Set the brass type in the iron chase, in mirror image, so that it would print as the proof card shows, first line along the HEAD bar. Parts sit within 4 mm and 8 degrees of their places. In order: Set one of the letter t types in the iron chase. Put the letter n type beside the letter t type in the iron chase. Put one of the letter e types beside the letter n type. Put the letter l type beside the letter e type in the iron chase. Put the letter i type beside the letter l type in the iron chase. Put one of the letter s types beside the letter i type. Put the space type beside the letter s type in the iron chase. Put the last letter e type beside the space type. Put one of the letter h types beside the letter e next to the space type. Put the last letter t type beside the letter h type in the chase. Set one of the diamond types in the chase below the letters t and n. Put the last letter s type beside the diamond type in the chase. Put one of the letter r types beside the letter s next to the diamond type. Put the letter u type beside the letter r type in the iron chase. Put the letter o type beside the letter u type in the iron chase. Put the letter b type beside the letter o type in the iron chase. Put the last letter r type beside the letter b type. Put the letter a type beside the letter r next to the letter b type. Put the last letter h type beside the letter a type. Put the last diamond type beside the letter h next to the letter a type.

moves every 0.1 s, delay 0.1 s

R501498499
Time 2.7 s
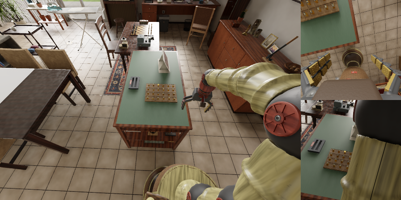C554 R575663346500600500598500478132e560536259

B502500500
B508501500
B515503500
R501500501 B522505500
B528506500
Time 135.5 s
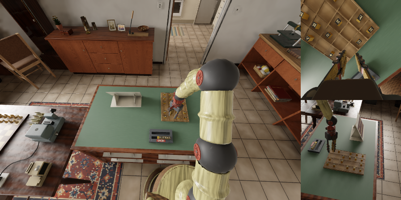C554 R556718370500600499573500431032e557564311

R539499549501475500500
R539500549501476499500
R537500548501476499500
R535500545501477499500
R528502535501482500500
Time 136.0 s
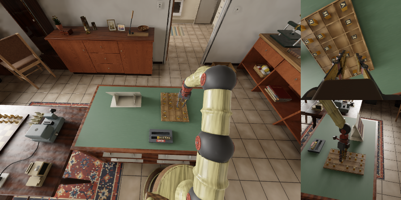C554 R576719397499600499596500471032e568579322

R518503523501488500500
R508503510
R502501502502498499500
hold
hold
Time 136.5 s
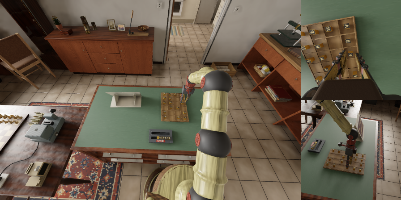C554 R582720406500600500599500486032e570585324

hold
hold
R500505498
R500510498
R500510498
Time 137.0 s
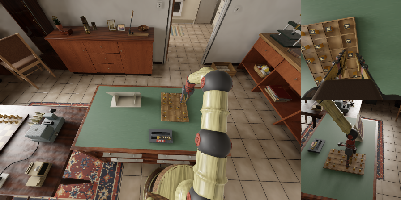C554 R582722406500600500599500486032e570586326

R501507499
hold
hold
hold
R500498499500500500483
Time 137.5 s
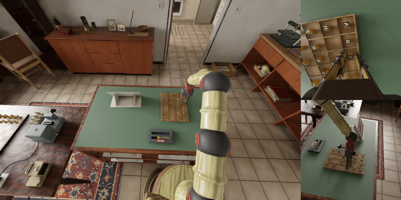C554 R582725406500600500599500486031e570587326

hold
hold
hold
hold
hold
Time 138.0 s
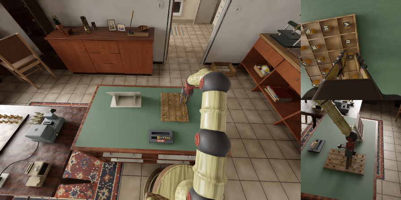C554 R582725406500600500599500486025e570588326

hold
hold
hold
R501498499500500500494
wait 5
R500490498
R500482498
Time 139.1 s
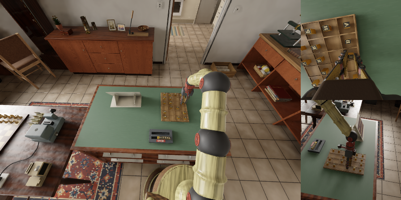C554 R582725406500600500599500486019e570587326

R497474495500502501500
R492473488500506501500
R481480474500512501500
R470490460500518501500
R463496452500522502500
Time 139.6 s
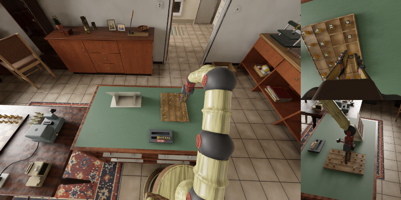C554 R576715398499600501596501473019e565574318

R461498450500524502500
R461499449500525503500
R461499449501525503500
R461499448501524502500
R461499448500524502500
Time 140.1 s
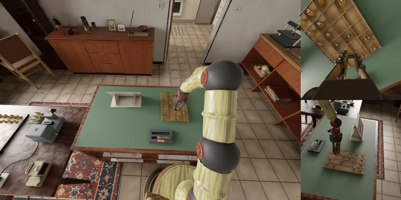C554 R555715372497600504575505434019e555559305

R461499449501525502500
R461499450501525502500
R461499449501524502500
R462499450501524502500
R465499454501522502500
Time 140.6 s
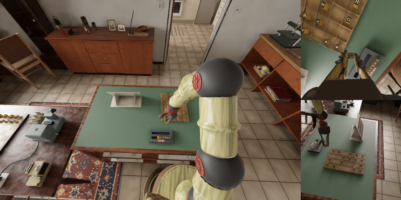C554 R534715345497600509537509408019e542551293

R469499459501519501500
R472499463501518501500
R473501465501517501500
R477503469501515501500
R486506480500509501500
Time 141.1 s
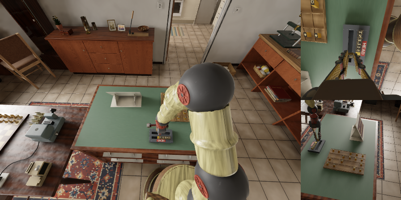C554 R518716324500599512503512401019e532549282

R495508491500504501500
R500506497
R501502499500501500500
hold
hold
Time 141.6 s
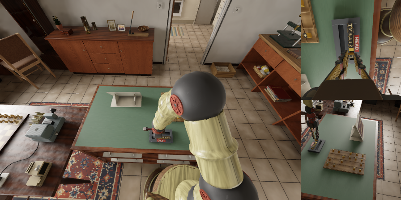C554 R516719321500599512497512401019e530551282

hold
hold
R501499499
R501502499
R501504499
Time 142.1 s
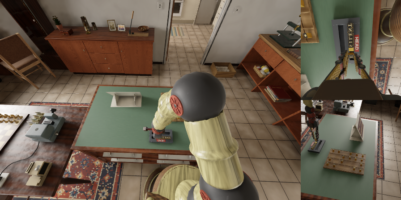C554 R516720321500599512497512401019e530552283

R501504499
R500503499
R501504498
R501504499
R501503499
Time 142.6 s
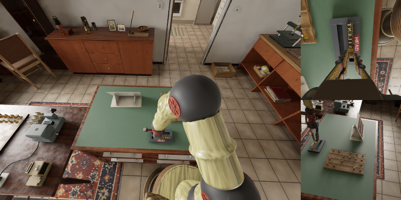C554 R516723321500599512497512401019e530555284

R500502499
R501501498499500500500
R502500498498500500500
R502501499495500500500
R502502501494500500500
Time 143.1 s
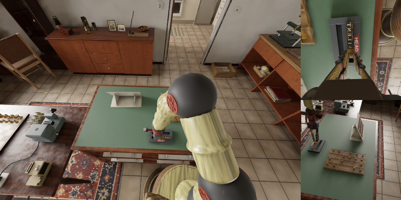C554 R516724321500600509497509400019e528554290

R503504502493500500500
R502502501494500501500
hold
hold
hold
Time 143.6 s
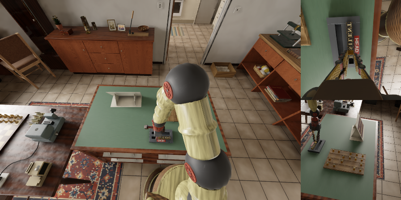C554 R517725321500600500497500400019e528555295

R501498499500500499510
R501498499500500500507
R501498499500500500500
hold
hold
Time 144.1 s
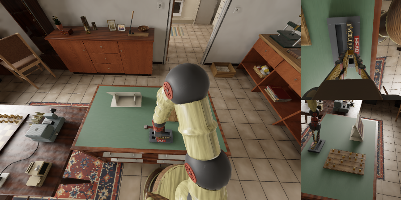C554 R517725321500600500497500400021e528555295

hold
R500499499
hold
hold
hold
R501491499500499500505
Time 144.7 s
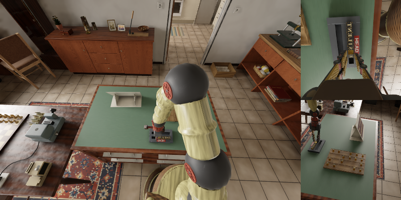C554 R517725322500600500497500400027e528556296

R503483500500498500500
R511479506500493500500
R522481512500486500500
R536488523500477500500
R547496530500469500500
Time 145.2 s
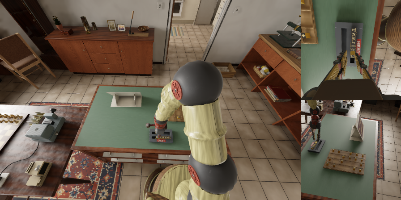C554 R523718326500600500513500401032e537550293

R553500533500465500500
R554500534500464499500
R553500533500464499500
R553500533500463499500
R554500533501463499500
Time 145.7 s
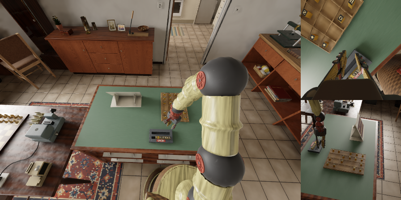C554 R550718344499600499571500429032e555555300

R554500533501464499500
R553500533501465499500
R550501531501466499500
R539503524501474499500
R525504515500483499500
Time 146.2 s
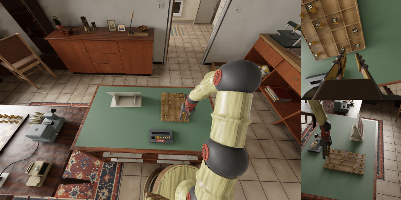C554 R577719362499600500599501486032e569562307

R512503507500491499500
R503501502501497499500
R500500499
hold
hold
